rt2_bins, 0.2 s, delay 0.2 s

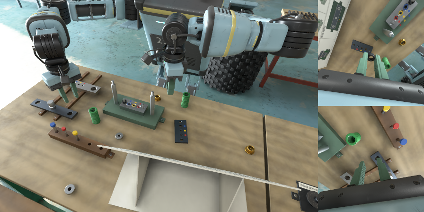R 557 -279 132, 0 0 -100, 92 -38 0, 30. L 446 80 204, 0 0 -100, -89 -45 0, 18. Base. Camera 931 205 617, -67 -22 -71, -35 94 4

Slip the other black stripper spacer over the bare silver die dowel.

0 128 128 128 128 128 128 186 124 95 112 127 130 124 233 128 128 128
